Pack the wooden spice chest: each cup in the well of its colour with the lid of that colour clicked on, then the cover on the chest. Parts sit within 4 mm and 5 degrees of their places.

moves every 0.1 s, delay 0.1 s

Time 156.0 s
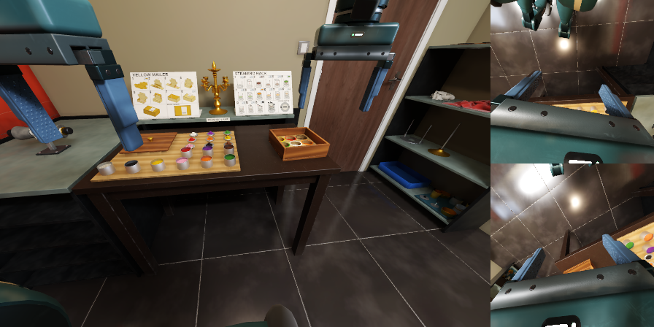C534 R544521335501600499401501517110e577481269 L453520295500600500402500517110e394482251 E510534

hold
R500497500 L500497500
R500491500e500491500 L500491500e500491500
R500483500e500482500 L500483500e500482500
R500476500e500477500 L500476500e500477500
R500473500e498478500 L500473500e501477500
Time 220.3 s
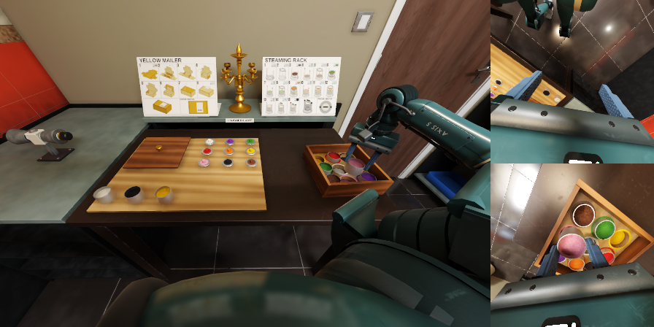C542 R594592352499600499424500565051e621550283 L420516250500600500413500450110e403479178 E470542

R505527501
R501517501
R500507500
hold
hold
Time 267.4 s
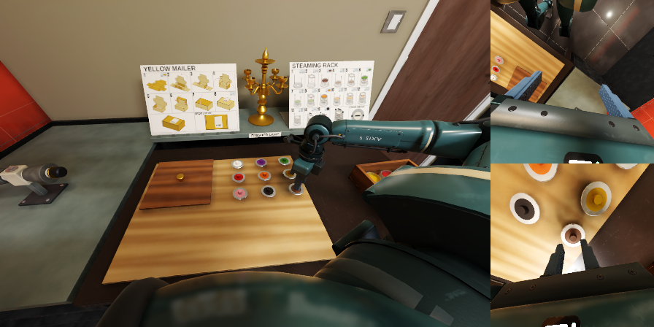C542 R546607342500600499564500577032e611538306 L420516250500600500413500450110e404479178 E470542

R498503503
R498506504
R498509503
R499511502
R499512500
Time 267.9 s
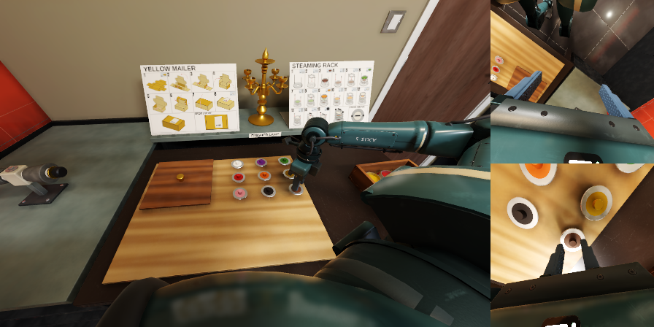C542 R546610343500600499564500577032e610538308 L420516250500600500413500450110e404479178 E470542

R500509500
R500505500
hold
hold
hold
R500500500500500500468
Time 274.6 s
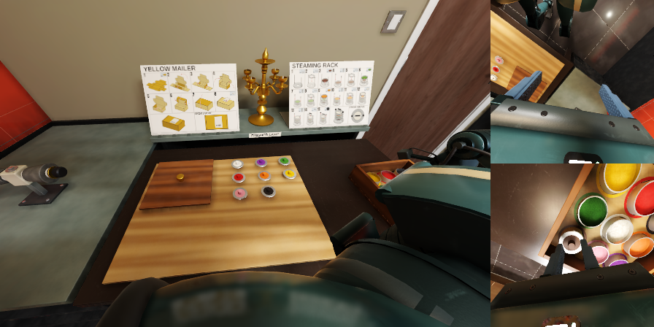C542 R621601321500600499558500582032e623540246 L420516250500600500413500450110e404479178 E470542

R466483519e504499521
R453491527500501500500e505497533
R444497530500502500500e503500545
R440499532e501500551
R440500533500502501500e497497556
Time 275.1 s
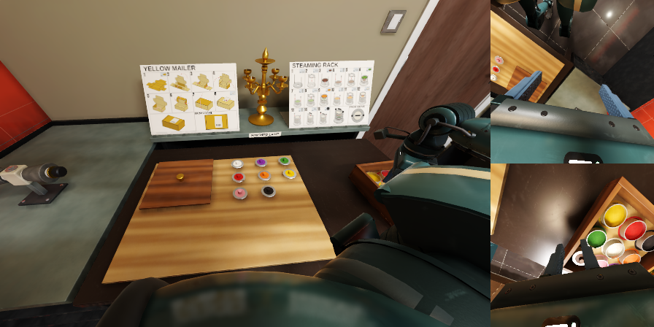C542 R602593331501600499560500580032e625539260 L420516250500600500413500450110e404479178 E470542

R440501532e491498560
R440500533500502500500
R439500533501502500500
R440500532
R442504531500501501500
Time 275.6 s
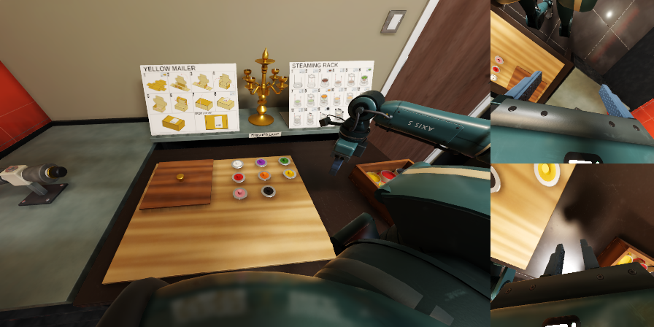C542 R570593348501600499562500578032e619537292 L420516250500600500413500450110e404478178 E470542

R446510529500502501500
R457520523
R471528515
R485528508
R495523504
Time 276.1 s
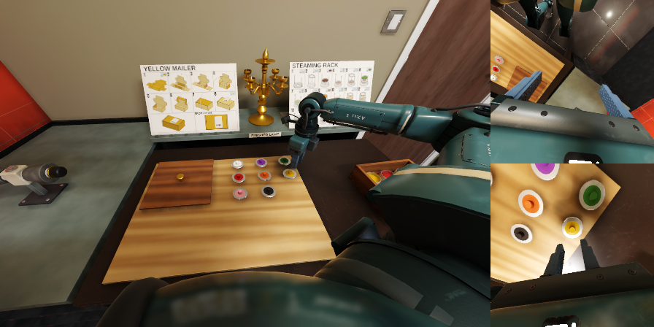C542 R545601361500600499564501577032e604538315 L420516250500600500413500450110e404479178 E470542

R500514501
hold
hold
hold
hold
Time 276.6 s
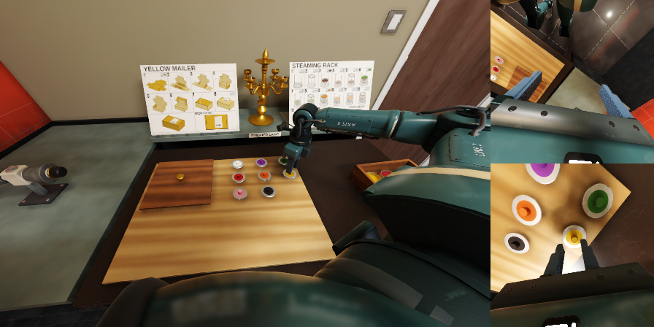C542 R544607362500600500564501577032e602539317 L420516250500600500413500450110e404479178 E470542

R500504502
R500509503
R500513503
R499514502
R500511501
R500506501
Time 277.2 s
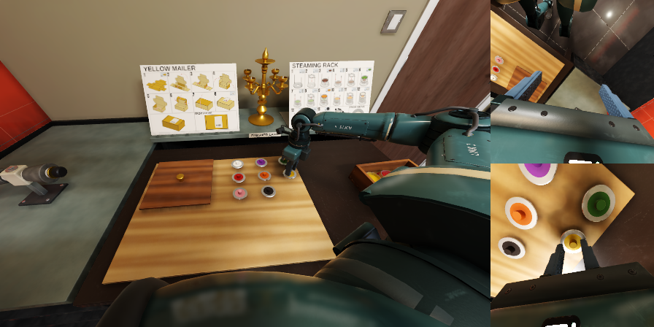C542 R543612363500600499564501577032e601540318 L420516250500600500413500450110e404479178 E470542

hold
R500501500
hold
hold
R500500500500501500468
hold
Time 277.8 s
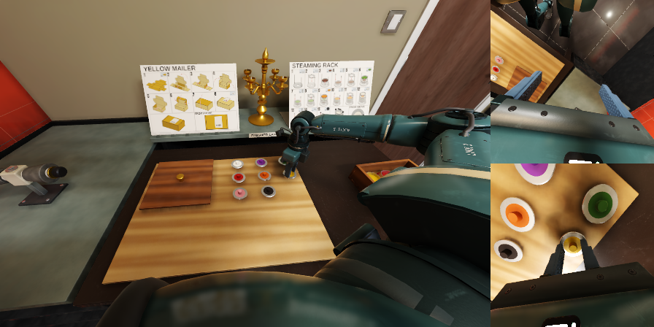C542 R543614363500600500564501577032e601540318 L420516250500600500413500450110e404479178 E470542

hold
hold
hold
hold
hold
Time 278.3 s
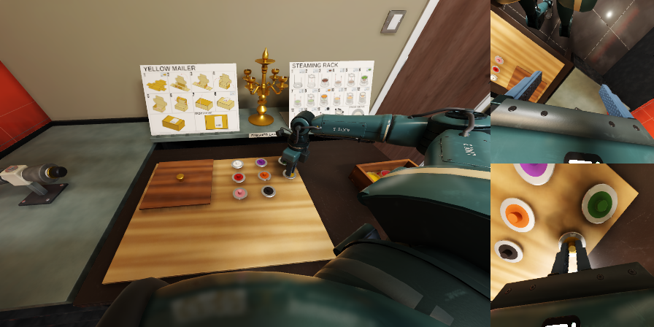C542 R543614363500600500565501576014e601540318 L420516250500600500413500450110e404479178 E470542

hold
R500499500
R500492500
R501482500
R506469499
R514460497500499500500
R527460495
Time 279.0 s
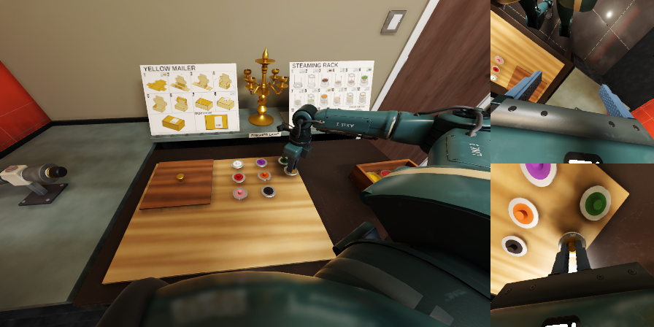C542 R544606363500600500565500576014e602539316 L420516250500600500413500450110e404479178 E470542

R541467494500499500500
R554478492499498500500
R563488490499498499500
R567496490500498499500e523503458 Le500500500
R568500490500498500500e520505459
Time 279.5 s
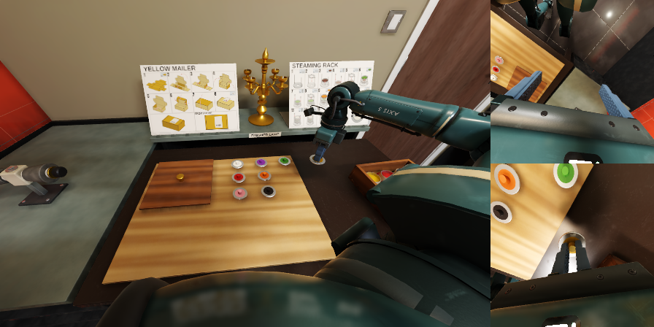C542 R567591360500600499562501578014e614537301 L420516250500600500413500450110e404479178 E470542

R568501490500498500500e515505463
R568501489500498499500e512502466
R563502490500498499500e508502473
R556506491500498500500
R542514494500498500500
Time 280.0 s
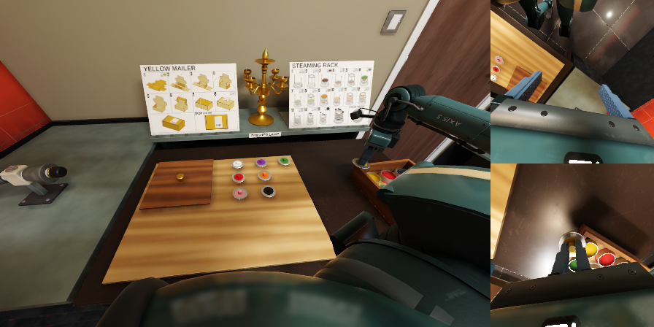C542 R603592354500600500559500580014e622539282 L420516250500600500413500450110e404479178 E470542

R527521496
R512522499
R503520500
R499512500
hold
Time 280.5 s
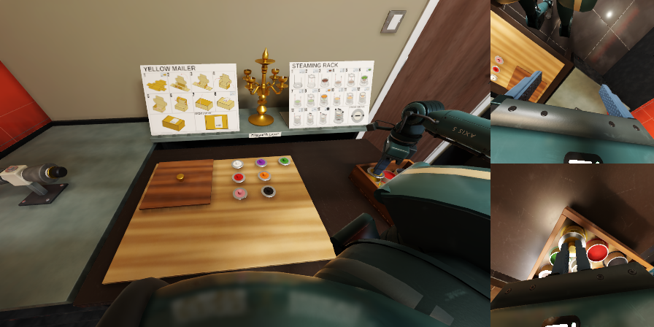C542 R616601353500600500558501581014e623538278 L420516250500600500413500450110e404479178 E470542

hold
hold
hold
R502502501
R504504502
R503507501
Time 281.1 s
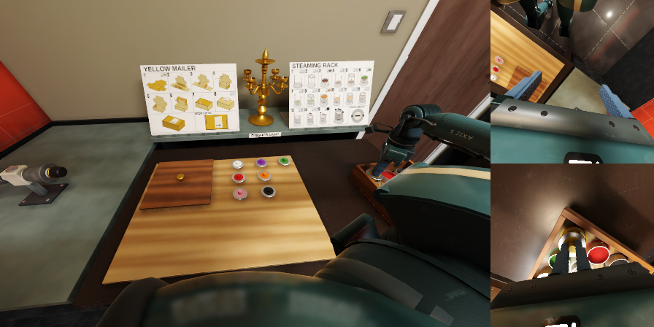C542 R616603353500600500558501581014e623538278 L420516250500600500413500450110e404479178 E470542

R501509501
R500512500
R500513500e499504503
R500515500
R500518499
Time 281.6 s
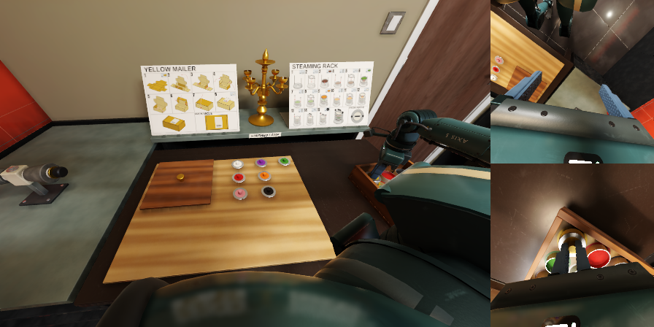C542 R617606354500600500558500581014e623539280 L421516250500600501413501450110e404479179 E470542

R501517499
R501516499
R501510499
R500503499
R500502499
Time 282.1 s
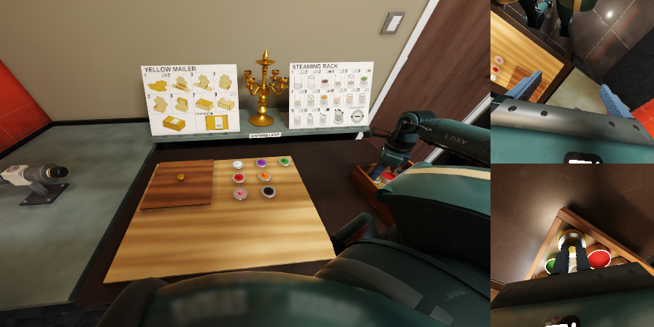C542 R617607353500600500558500581014e623539280 L420517250500600501413501450110e404479179 E470542

hold
hold
hold
R500500500500500500500
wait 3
R500500500500500500518
hold
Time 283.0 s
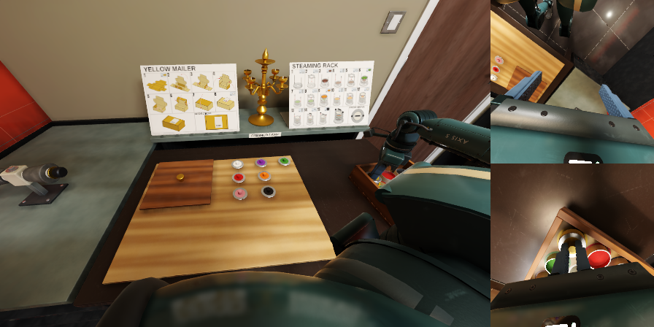C542 R616606353500600500558500581014e623539279 L420516250500600500413500450110e404479178 E470542

hold
hold
hold
R500495500
R500488500499500500500
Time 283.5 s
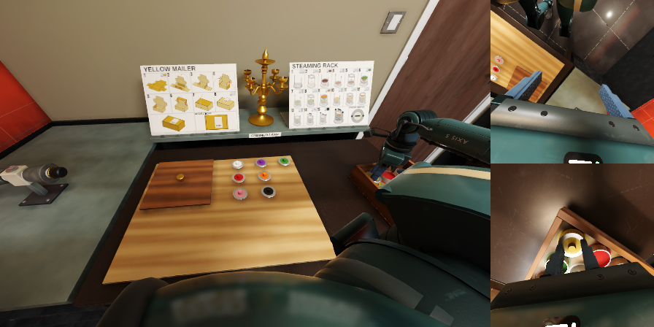C542 R616606353500600500558500581032e623539279 L420516250500600500413500450110e404479178 E470542

R498479500
R494472502
R483474507
R469481512500501500500
R455489518
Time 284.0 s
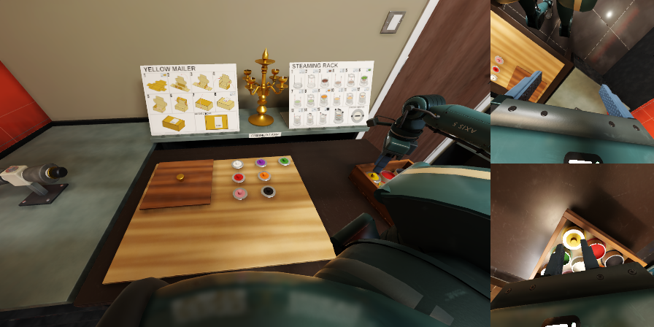C542 R613596354500600500558500581032e623538280 L420516250500600500413500450110e404479178 E470542

R446495522500501500500
R441499524500502500500
R440500525500502500500
R440500525500502500500
R440501525500502500500
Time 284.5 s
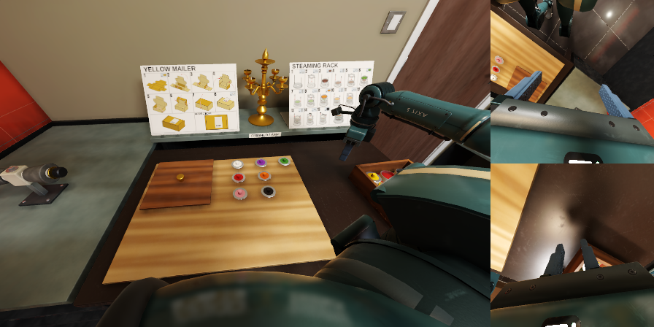C542 R585593365500600500560500580032e616537297 L420516250500600500413500450110e404479178 E470542

R440501524500502500500
R440501524e467497541 Le501500500
R444506523500501500500
R449511521501502501500
R461522515
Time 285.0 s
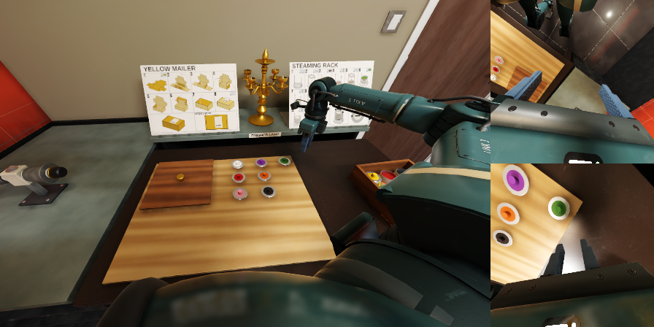C542 R554594378501600499563500578032e600536319 L420516250500600500413500450110e404478178 E470542

R475528511
R488528506
R496522502
R500513500
hold
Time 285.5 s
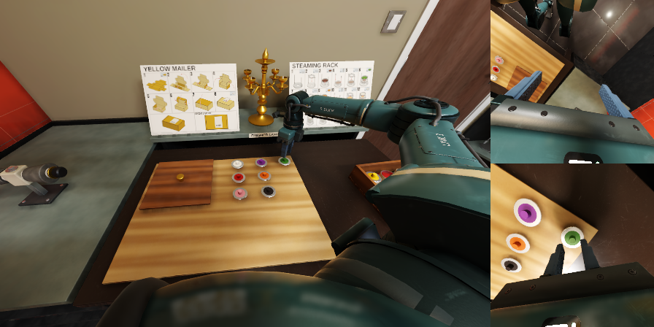C542 R542606383500600499564501577032e590539327 L420516250500600500413500450110e404478178 E470542

hold
hold
hold
R500504500
R499509499
R499513499
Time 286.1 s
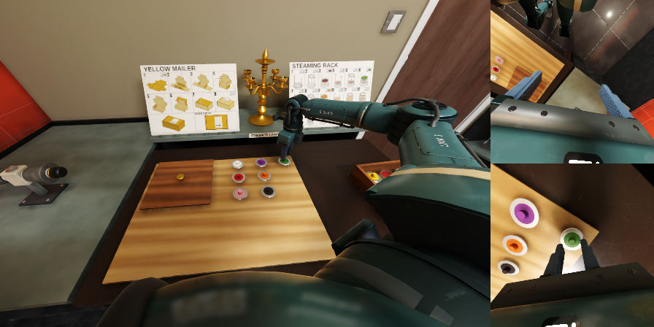C542 R542608383500600500564500577032e590540327 L420516250500600500413500450110e404478178 E470542

R500514500
R501511500
R500506500
hold
hold
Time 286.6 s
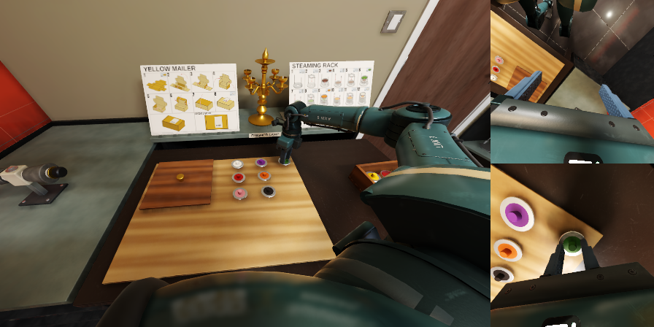C542 R542614383500600500564500577032e589541327 L420516250500600500413500450110e404478178 E470542

R500500500
hold
R500500500500500499468
hold
hold
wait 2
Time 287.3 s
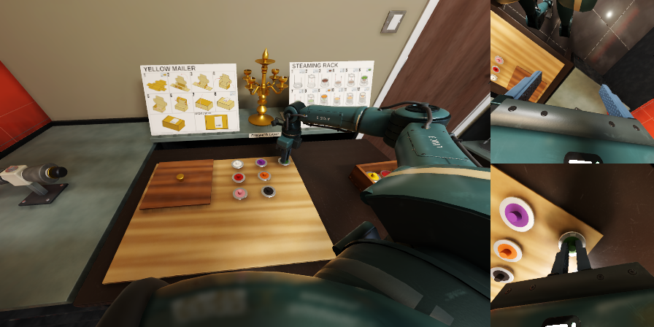C542 R542614383500600500564500577014e589541327 L420516250500600500413500450110e404478178 E470542

hold
R500499500
R500492500
R501482499
R505468497
R512459493
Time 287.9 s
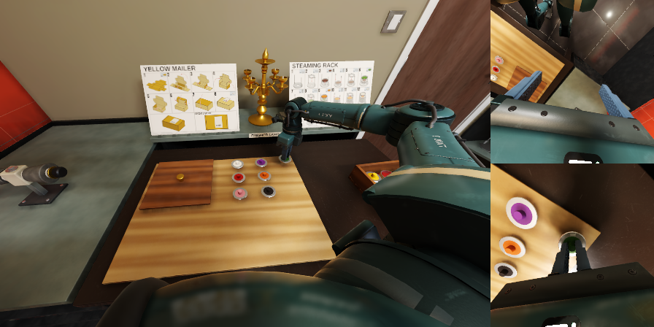C542 R542608382500600500564500577014e590540327 L420516250500600500413500450110e404478178 E470542

R524459486
R536467478499499500500
R548479471499498500500
R556489466
R560495464500498500500
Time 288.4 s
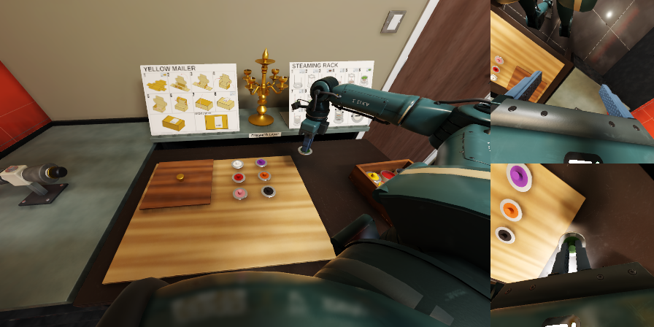C542 R560592372500600500562500578014e604536315 L420516250500600500413500450110e404478178 E470542

R560499464
R561501464499498500500e528505446 Le500500499
R560500464499498500500e522507447
R559500464e517507447
R559501464500498499500e513503447
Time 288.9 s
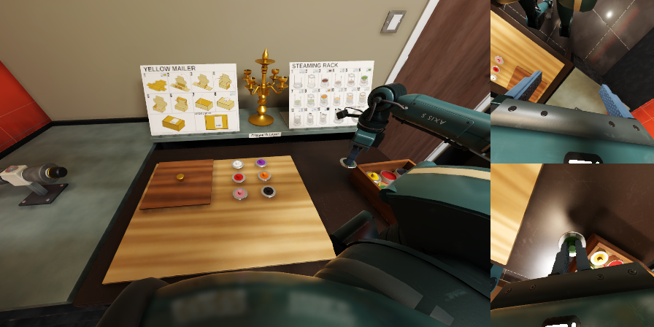C542 R592591353500600500560500580014e621538287 L420516250500600500413500450110e404478178 E470542

R557502466e508502453
R552505469e504504460
R539512477500499500500
R525520485
R513522493
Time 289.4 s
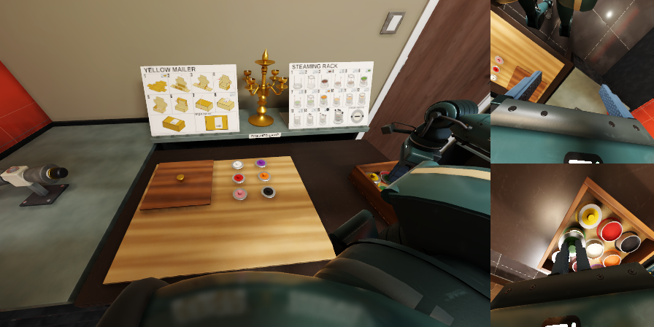C542 R617595338500600500558500582014e624541264 L420517250500600500413500450110e404479178 E470542

R504520498
R500512500
R499504500
hold
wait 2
R500503500
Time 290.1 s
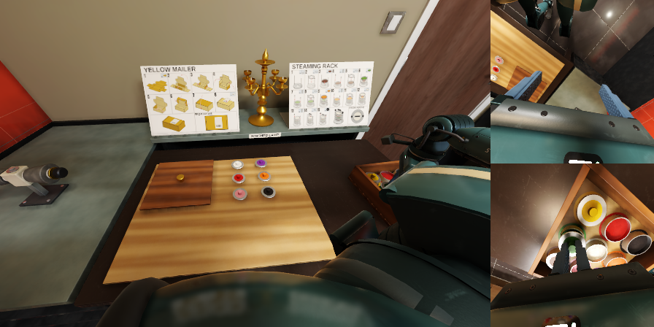C542 R619602337500600500558500582014e625541262 L420517250500600500413500450110e404479178 E470542

R499506501
R499509501
R500511500
R500513500e500504501
R500514500e500504501
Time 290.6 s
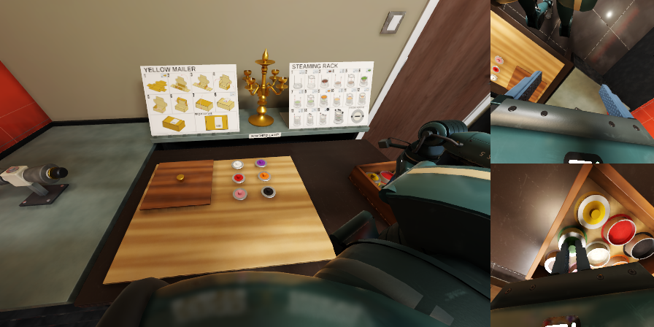C542 R619606337500600500558500582014e625541262 L420517250500600500413500450110e404479178 E470542

R500515500e500503501
R500518500e500501501
R500518500e500502502
R500517500e500502501
R500510500e500501499
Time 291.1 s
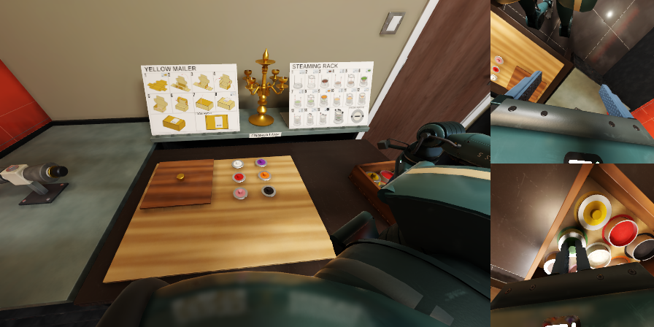C542 R619606338500600501558499582014e625541264 L421516250500600501413501450110e405478179 E470542

R500504500e500500499
R500503500e500500499
R500502500e500500500
Re500500500
hold
R500500500
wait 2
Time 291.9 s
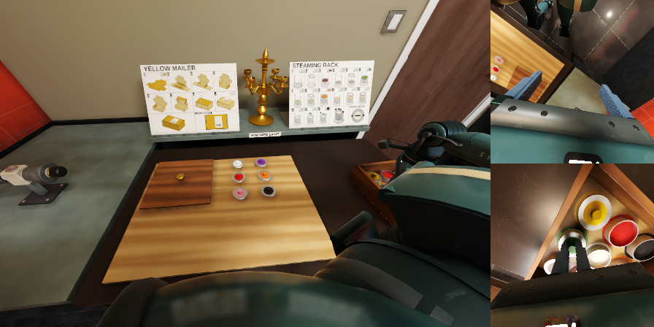C542 R619606337500600500558500582014e625541262 L420516250500600500413500450110e404478178 E470542

hold
R500500500500500500518
hold
R500501500
hold
R500500500
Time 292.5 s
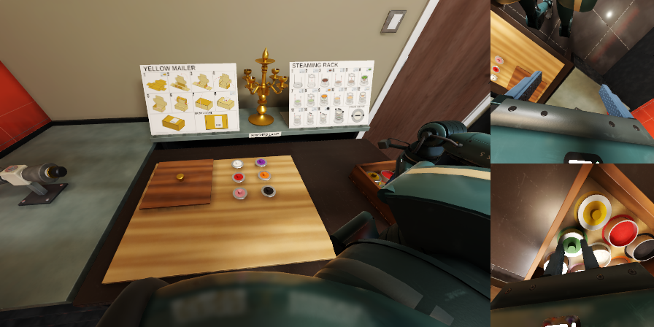C542 R619606337500600500558500582032e625541262 L420516250500600500413500450110e404478178 E470542

R500495500
R500488500
R497478500
R492471500
R479474501e500499503
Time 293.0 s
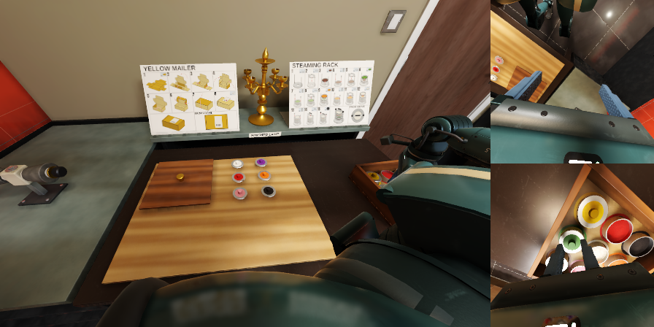C542 R618601337500600500558500582032e625540262 L420516250500600500413500450110e404478178 E470542

R464482503499501500500e500502509
R449490505e500500516
R439496505500501500500e499498522
R434500504500502500500e497498530
R433500505e495500536
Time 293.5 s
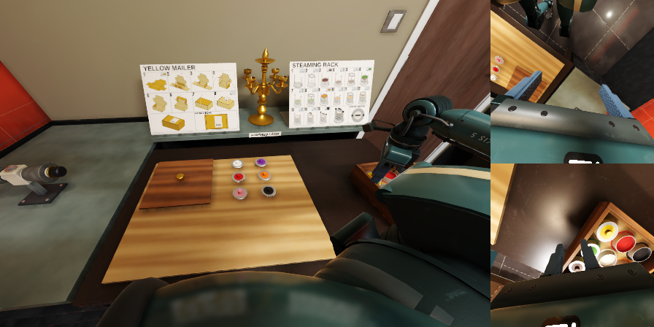C542 R598592338500600500559500581032e624539268 L420515250500600500413500450110e404478178 E470542

R433500505500502501500
R433500505
R433500505500502501500
R433500505
R433500505500502501500
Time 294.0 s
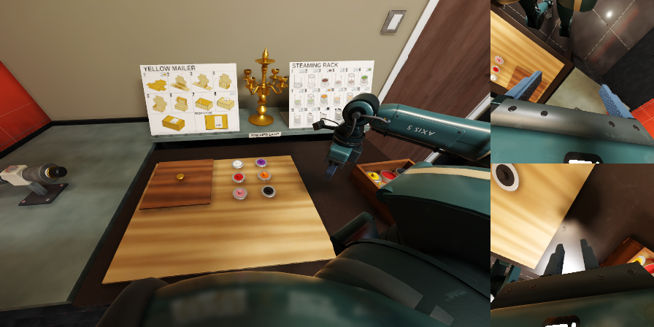C542 R562592340500600500561500579032e619538291 L420516250500600500413500450110e404478178 E470542

R433501504
R436505504500502500500
R442511504
R455521503e466502533
R470529502500501501500e475503521
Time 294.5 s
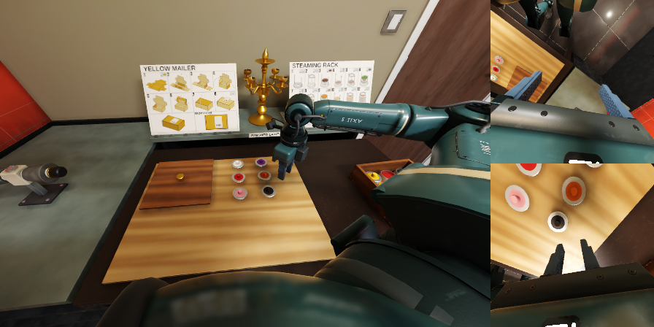C542 R529595342501600500563500577032e600537319 L420516250500600500413500450110e404478178 E470542

R484528502
R494523501
R499513500
R501505500
hold
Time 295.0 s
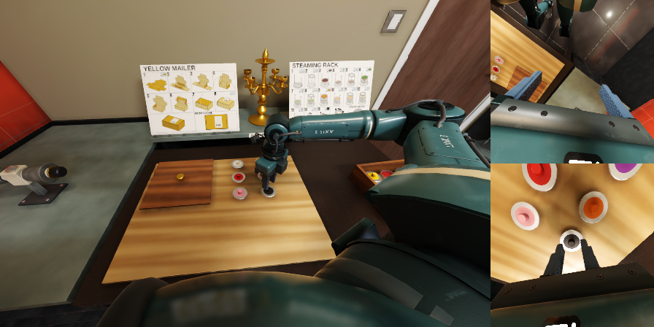C542 R520607342500600499564501577032e592539325 L420516250500600500413500450110e404478178 E470542

hold
hold
R501501499
R501503497
R501506496
R501509497
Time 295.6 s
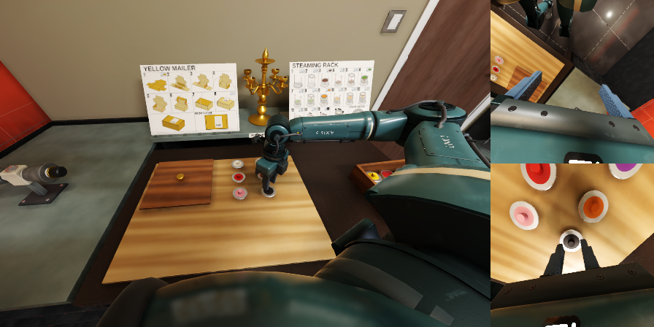C542 R520607342500600500564501577032e593539325 L420516250500600500413500450110e404478178 E470542

R500511498
R500511500
R500508500
R500505500
hold
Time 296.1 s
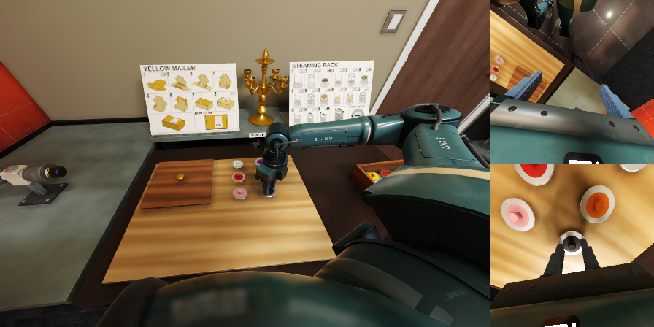C542 R521612341500600499564501577032e592541325 L420516250500600500413500450110e404478178 E470542

hold
hold
R500500500500500500468
hold
hold
hold
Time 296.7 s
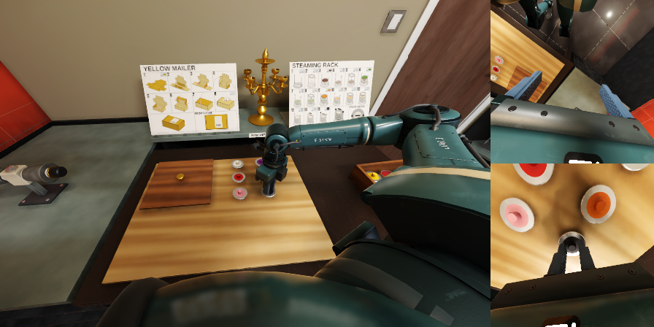C542 R521613341500600499564501577018e592541325 L420516250500600500413500450110e404478178 E470542

hold
hold
R500496500
R500488500
R503476501
R509465501
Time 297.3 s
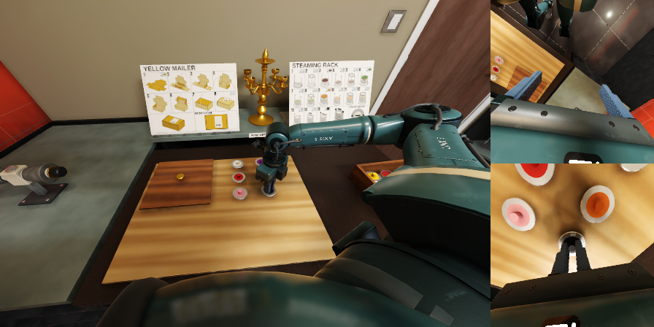C542 R521611341500600499564501577014e593540325 L420516250500600500413500450110e404478178 E470542

R520460502
R533463504500499500500
R546473505
R558483507
R565492508500499499500
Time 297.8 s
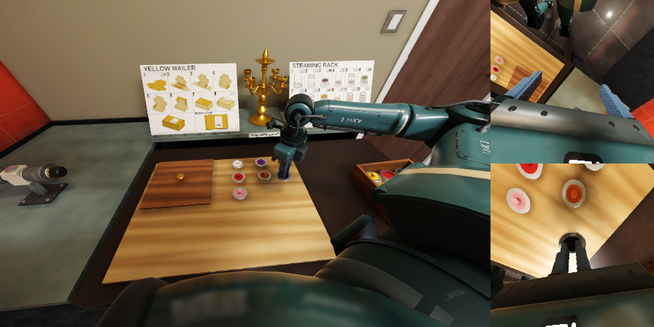C542 R534593343499600500563500577014e604537315 L420516250500600500413500450110e404478178 E470542

R567497509
R567500509500499499500e524504457
R568500509500498500500e519506460 Le501501500
R567500508e514505465
R567500508500499499500e510502471
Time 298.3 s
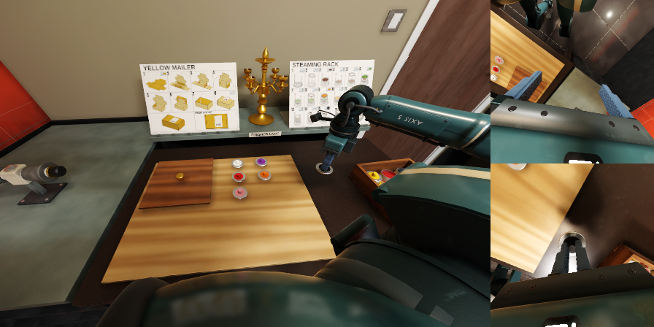C542 R569590348499600500562501579014e619537292 L420515250500600500413500450110e404478178 E470542

R567501508500499499500e507502477
R567501508500498499500e505503481
R567500508
R567500509
R566500509500499500500
